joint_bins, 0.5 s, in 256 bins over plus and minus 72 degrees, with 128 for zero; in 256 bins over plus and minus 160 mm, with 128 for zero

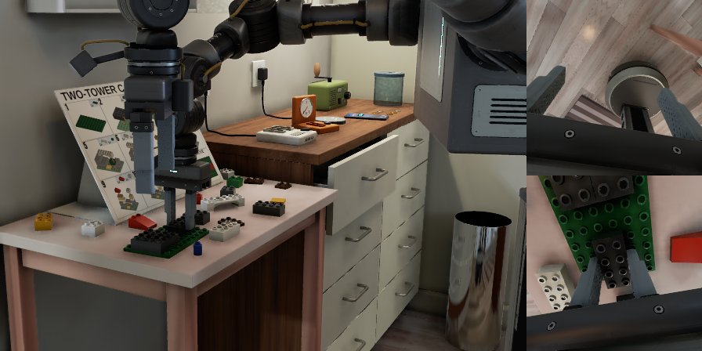R joints 89 13 -114 77 -66 3 -95, 571 -142 27, 1 -1 -100, 95 -32 1, 30. L joints 122 39 -123 106 -72 20 152, 513 321 239, 0 0 -100, 0 -100 0, 110. Torso joints 718. Base. Camera 327 1155 441, 6 -97 -24, -100 -7 1

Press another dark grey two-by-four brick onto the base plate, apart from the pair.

130 129 129 131 126 129 130 105 128 129 128 129 128 128 129 255 128 128 128 128
